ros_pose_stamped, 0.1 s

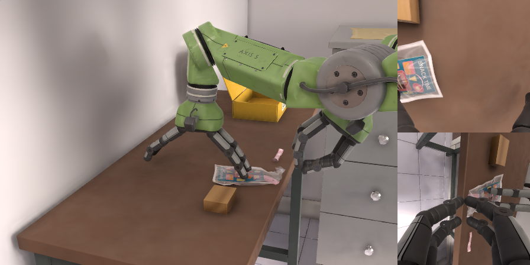R 481 84 830, 52 33 -79, 70 36 61, 0, tips 18 -7 147, 18 9 147, -18 11 147, -18 -12 147. L 679 176 793, 7 7 -100, 90 42 9, 126, tips 18 101 127, 18 -102 129, -18 -102 128, -18 102 129. Base. Camera 138 773 1175, 62 -70 -35, -76 -65 -3
right_pose: {position: {x: 0.4812, y: 0.0845, z: 0.8300}, orientation: {x: 0.484, y: 0.812, z: 0.290, w: 0.148}}
right_gripper: {position: 0.0000}
right_thumb: {thumb_x: 0.0185, thumb_y: -0.0065, thumb_z: 0.1471}
right_index: {index_x: 0.0184, index_y: 0.0089, index_z: 0.1471}
right_middle: {middle_x: -0.0184, middle_y: 0.0115, middle_z: 0.1466}
right_ring: {ring_x: -0.0184, ring_y: -0.0116, ring_z: 0.1468}
left_pose: {position: {x: 0.6786, y: 0.1755, z: 0.7928}, orientation: {x: 0.534, y: 0.844, z: 0.049, w: 0.010}}
left_gripper: {position: 0.1261}
left_thumb: {thumb_x: 0.0184, thumb_y: 0.1009, thumb_z: 0.1274}
left_index: {index_x: 0.0184, index_y: -0.1020, index_z: 0.1287}
left_middle: {middle_x: -0.0184, middle_y: -0.1025, middle_z: 0.1284}
left_ring: {ring_x: -0.0184, ring_y: 0.1025, ring_z: 0.1288}
base: {forward: 0.0000, left: 0.0000, turn_left: 0.000}

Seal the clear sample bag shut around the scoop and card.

right_pose: {position: {x: 0.4793, y: 0.0851, z: 0.8219}, orientation: {x: 0.480, y: 0.814, z: 0.284, w: 0.161}}
right_thumb: {thumb_x: 0.0185, thumb_y: -0.0047, thumb_z: 0.1470}
right_index: {index_x: 0.0184, index_y: 0.0045, index_z: 0.1470}
right_middle: {middle_x: -0.0184, middle_y: 0.0065, middle_z: 0.1467}
right_ring: {ring_x: -0.0184, ring_y: -0.0061, ring_z: 0.1468}
left_pose: {position: {x: 0.6791, y: 0.1758, z: 0.7913}, orientation: {x: 0.534, y: 0.844, z: 0.053, w: 0.013}}
left_thumb: {thumb_x: 0.0184, thumb_y: 0.1009, thumb_z: 0.1273}
left_index: {index_x: 0.0184, index_y: -0.1037, index_z: 0.1268}
left_middle: {middle_x: -0.0184, middle_y: -0.1025, middle_z: 0.1276}
left_ring: {ring_x: -0.0184, ring_y: 0.1026, ring_z: 0.1291}
base: {forward: 0.0002, left: 0.0001, turn_left: 0.000}
